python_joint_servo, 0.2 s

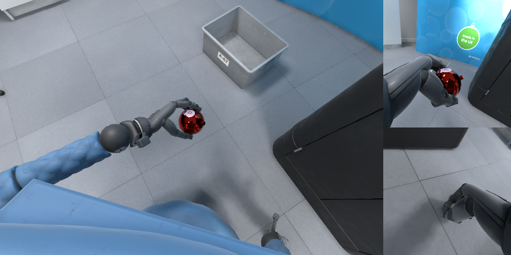R joints 20 1 9 24 -59 -25 153, 247 -350 17, 14 20 -97, -23 -95 -23, 0, tips 17 41 124, 24 53 125, 6 44 75, -13 40 67. L joints 16 37 -36 117 16 -17 65, 505 72 437, 11 -80 -59, -99 -2 -16, 71, tips 17 -7 123, 28 -93 125, 6 -95 124, -16 -89 121. Torso joints 9. Head 15 69. Camera 293 15 969, 35 9 -93, 26 -97 0
right.servo_j([0.343, 0.024, 0.163, 0.418, -1.033, -0.438, 2.666])
right.gripper.move(0.000)
right.move_thumb(0.017, 0.041, 0.124)
right.move_index(0.024, 0.053, 0.125)
right.move_middle(0.006, 0.044, 0.075)
right.move_ring(-0.013, 0.040, 0.067)
left.servo_j([0.285, 0.650, -0.631, 2.050, 0.274, -0.293, 1.128])
left.gripper.move(0.071)
left.move_thumb(0.017, -0.007, 0.123)
left.move_index(0.028, -0.093, 0.125)
left.move_middle(0.006, -0.095, 0.124)
left.move_ring(-0.016, -0.089, 0.121)
torso.move(0.009)
head.move(0.260, 1.200)

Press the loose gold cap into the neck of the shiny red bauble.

right.servo_j([0.354, 0.021, 0.157, 0.393, -1.040, -0.425, 2.678])
right.move_thumb(0.018, 0.053, 0.119)
right.move_index(0.023, 0.041, 0.119)
right.move_middle(0.006, 0.044, 0.072)
right.move_ring(-0.013, 0.040, 0.064)
left.servo_j([0.284, 0.650, -0.630, 2.053, 0.273, -0.294, 1.129])
left.gripper.move(0.056)
left.move_thumb(0.021, -0.044, 0.116)
left.move_index(0.026, -0.068, 0.125)
left.move_middle(0.005, -0.082, 0.123)
left.move_ring(-0.017, -0.089, 0.121)
head.move(0.258, 1.199)
